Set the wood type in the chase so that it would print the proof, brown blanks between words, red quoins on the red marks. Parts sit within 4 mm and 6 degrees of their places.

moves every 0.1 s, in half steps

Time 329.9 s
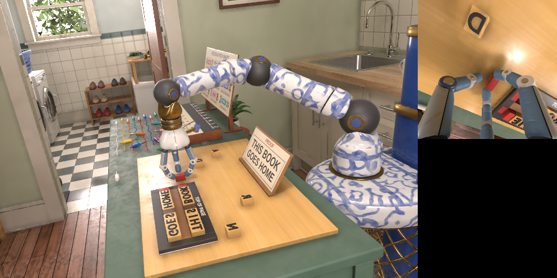C520 R465613481499600505522505403027t500481644i521509646m479510646e528552520

hold
hold
hold
hold
R494490498
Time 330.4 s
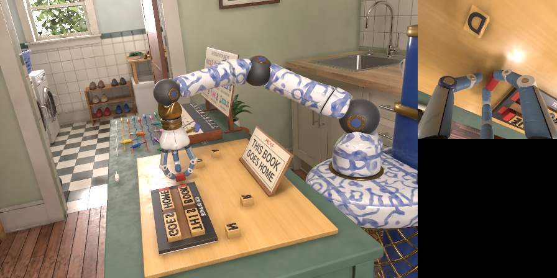C520 R465613481499600505522505403027t500481644i521509646m479510646e528552520

R494476496
R496464486498500504500
R498460470496500506500e536454520
R504468446494500510500e536456520
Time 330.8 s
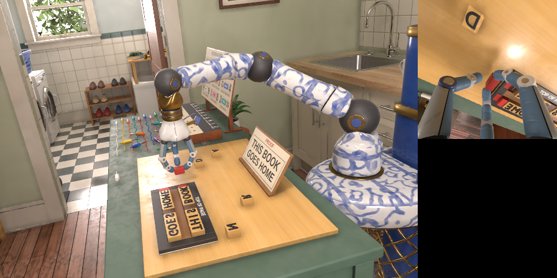C520 R466605476496600503522504403027t500481644i521509646m479510646e529549518

R506482428490500514500e538456518
R506502432490500514500e534462520
R504520448492500510500e528472522
R500524470496500506500
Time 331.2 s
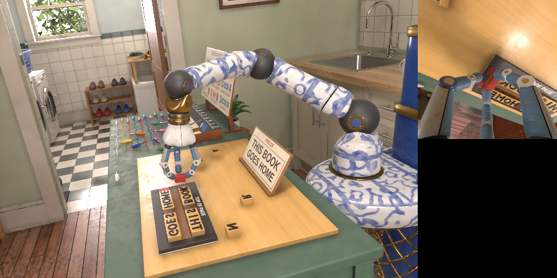C520 R468606463487599498522501402027t500481644i521509646m479510646e530546517

R496520488
R494512496
hold
hold
hold
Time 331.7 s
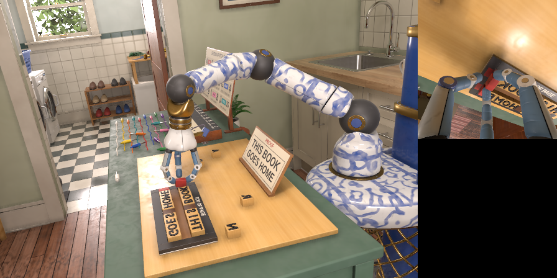C520 R468608462486599498522501402027t500481644i521509646m479510646e530547517

hold
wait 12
R496504496t500499501i496500499m505499498
R498506492500502500500i495500499m506499498
R498508492t500499500i494500498
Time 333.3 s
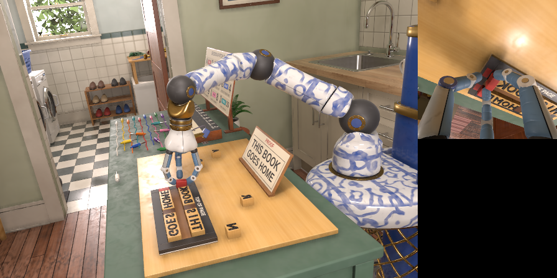C520 R469609461486599499521502402028t500480645i521509646m479510646e530547517

R496508494t500501499m506499498
R496508496i494499498
R498506498
R498506500
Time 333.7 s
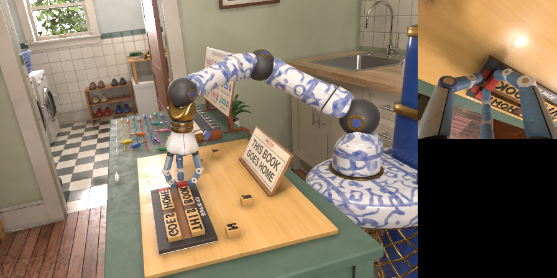C520 R469610461486599499521502402027t500481644i521509646m479510646e530547517

R498506500500500498500
R496506500500500494500
R492506498502500490500
R488506498502500486500
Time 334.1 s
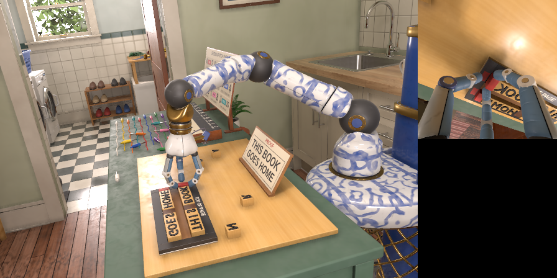C520 R469611461492600500521502402027t500481644i521509646m479510646e529548515

R488508498502500484500
R488506498502500488500
R490504498502500492500
hold
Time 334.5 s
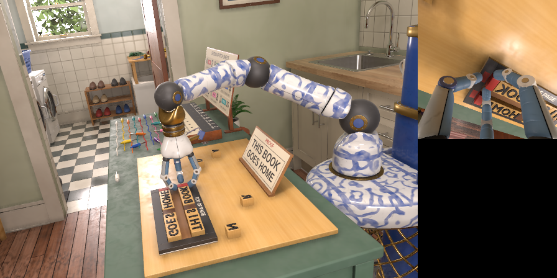C520 R469612461500600501521501402027t500481644i521509646m479510646e525551511

R492502498500500498500
hold
hold
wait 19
R494502500t500499501i495500499m505500499
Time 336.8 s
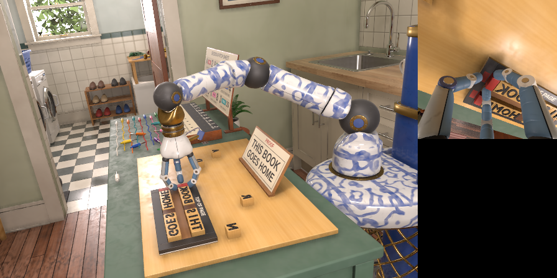C520 R469612461500600501522501402027t500481644i521509646m479510646e525552510

R492500502t500495502i498502500m501502500
R492500504t500491502i502505501m497504501
Rt500491502i504505501m496504501
Rt500494501m496504501
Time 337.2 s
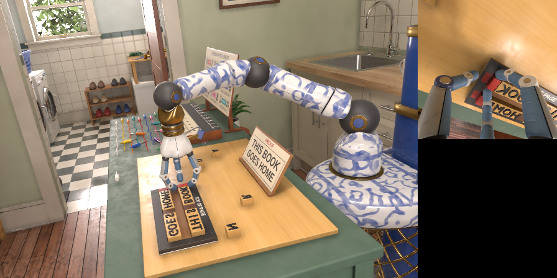C520 R468612461500600501521501402038t500472647i523513647m477513646e525552511

Ri503503500m496503500
Ri503503500
Rm497502500
Ri501501500
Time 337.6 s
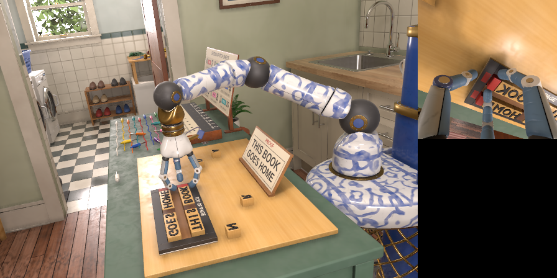C520 R468612461500600501522501402043t500471647i526516646m475515646e525552511

hold
Ri500499500
R492500500m497500501
R492490500
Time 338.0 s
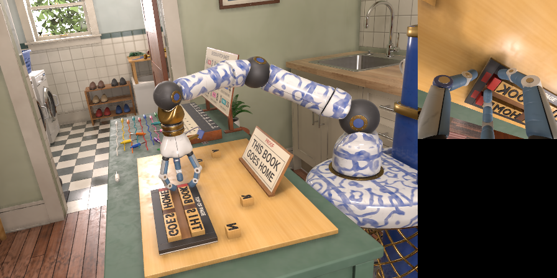C520 R468611462500600501522501402044t500471647i526515646m474515646e525552511

R494478496i499499500
R496460482m500499500e526460512
R500446466t500497500i502501500m499501500e524456500
R506434434t500491500i507504500m495504500e522450476
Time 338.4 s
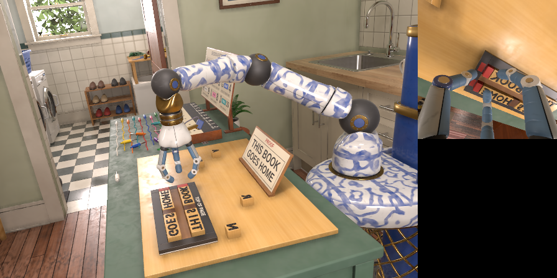C520 R469601456500600501521501402046t500469647i526515646m472515647e525549507

R512426404t500488500i510506500m492506500e520450450
R514426384498500500500e518454432
R514428378e520460422
R512434384m498501500e524466422
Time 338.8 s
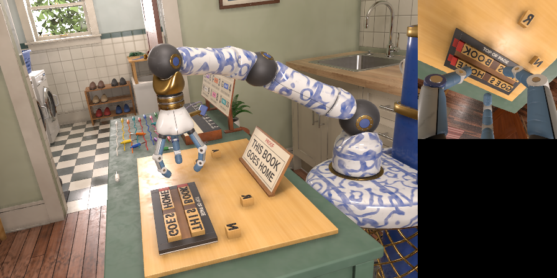C520 R474585432500600501521501402066t500459647i535520647m465521647e525545487

R508448402498500500500
R500468436
R494484464498500500500
R490492484
